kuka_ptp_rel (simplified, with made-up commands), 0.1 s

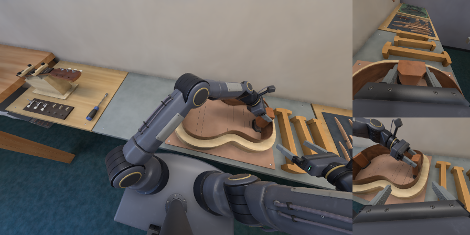R joints 62 -6 -13 126 56 64 47, 289 -416 1051, 77 28 -58, 34 -94 0, 110. L joints -40 76 2 53 49 38 97, 476 -380 984, -6 -84 -54, -99 1 10, 66. Torso joints 537. Base. Head 13 60. Camera 37 13 1534, 49 12 -87, 23 -97 0

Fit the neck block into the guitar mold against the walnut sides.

L: PTP_REL {A1 0.15, A2 0.24, A3 0.16, A4 0.07, A5 0.10, A6 -0.20, A7 -0.38}
L: GRIP(55.7)
